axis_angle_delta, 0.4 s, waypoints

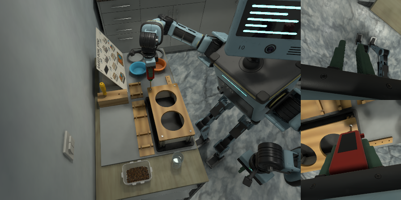R 468 -316 1113, -2 0 -100, -36 -93 0, 42. L 410 335 1052, 0 0 -100, 0 -100 0, 22. Base. Camera 834 319 1858, -29 -51 -81, -86 52 -2

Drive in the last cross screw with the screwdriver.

right position: 0.1 -0.2 -0.1; rotation: 0.50 -0.87 -0.01 0.8; gripper: 3.2
left position: 0.0 0.0 0.0
